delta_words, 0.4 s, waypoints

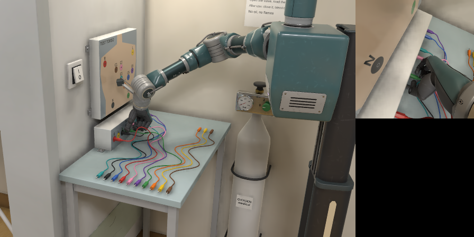R -160 625 1459, -40 90 -18, 35 33 88, 10, tips 17 29 106, 17 65 107, 6 43 72, -10 41 61, -22 39 56. Base. Camera 656, 2 36 93, 100 -4 0

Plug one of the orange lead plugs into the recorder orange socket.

R right 17 up 21 away 4 cw 2 open 1t500500500i500500500m500501502r500500504l501500502 B500500500
